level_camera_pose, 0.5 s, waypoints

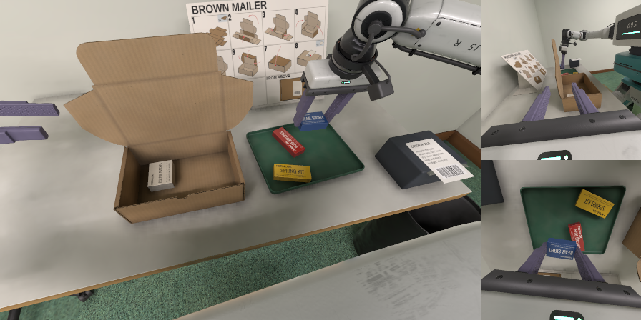R 185 343 402, -4 97 26, -99 0 -13, 69. L -367 251 289, 96 17 22, 22 0 -97, 56. Base. Head -16 52. Camera 1233, 0 79 62, 100 0 0
R546586351496597526401500487069 L408563322596517522522500403056 B500500500 E500500

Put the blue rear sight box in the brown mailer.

R520576323495597526402500482067
